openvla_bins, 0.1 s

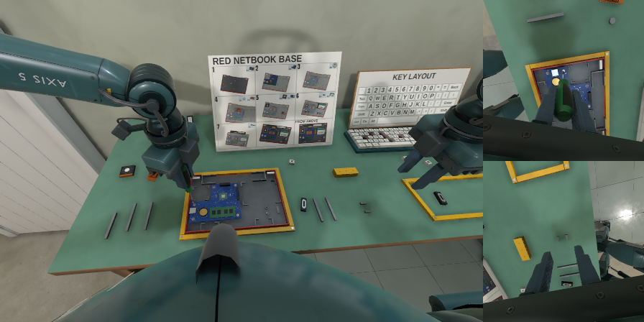R 366 32 407, 0 67 74, 9 74 -66, 34. L -128 38 431, 0 67 74, 31 -71 63, 22. Base. Head -5 48. Camera 1298, 0 -67 -74

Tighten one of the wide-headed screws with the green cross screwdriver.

128 128 128 128 128 128 79 127 128 128 128 159 162 0 128 128 128 128 128
